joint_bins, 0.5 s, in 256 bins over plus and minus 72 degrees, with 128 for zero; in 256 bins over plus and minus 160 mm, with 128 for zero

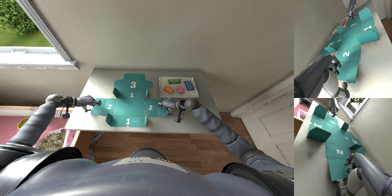R joints 16 38 -42 111 49 -54 -15, 440 -90 862, 6 8 -99, 52 85 10, 31, tips 14 15 108, 16 78 107, 6 43 74, -10 40 66, -21 39 60. L joints -13 51 8 95 90 -63 -65, 414 400 863, 7 -7 -99, -60 79 -10, 31, tips 14 -15 107, 16 -79 107, 6 -44 75, -10 -40 66, -22 -39 60. Torso joints 784. Base. Head 5 56. Camera 120 6 1483, 55 5 -83, 8 -100 0

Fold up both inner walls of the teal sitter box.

133 122 128 136 123 119 138 69 129 128 128 128 128 128 128 128 128 128 128 128 128 128 128 126 130 132 143 127 128 143 69 128 128 128 128 128 128 128 128 128 128 128 128 128 128 128 128 128 128 128 128 128
